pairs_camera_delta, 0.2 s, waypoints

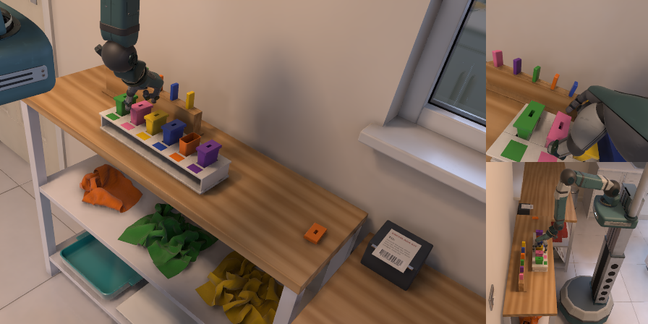R -272 -160 1231, -36 59 73, 73 -31 61, 43, tips 15 7 124, 15 86 126, 7 44 70. Camera 737, 15 -80 -58

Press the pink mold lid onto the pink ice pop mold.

position x=-18 y=+1 z=-21 rotation rx=+0.2 ry=-1.0 rz=-0.7 grip=-1 thumb thumb_x=+0 thumb_y=+0 thumb_z=+0 index index_x=+0 index_y=+0 index_z=+0 middle middle_x=+0 middle_y=+0 middle_z=+3
